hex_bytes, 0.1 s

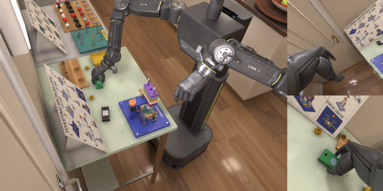R -201 1034 961, 0 100 0, -95 0 -30, 22, tips 13 15 105, 13 63 105, 6 37 59, -8 34 53, -18 33 48. L 182 626 529, 0 100 0, 84 0 55, 33, tips 13 -8 105, 12 -70 105, 5 -37 62, -9 -34 56, -18 -33 50. Base. Camera 1046, 5 76 64, 100 -6 0

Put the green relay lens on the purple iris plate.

8207E8741800800800E838008008008008008008008008008008008008008008008037FB801800800800984800800800800800800800800800800800800800800800800800800
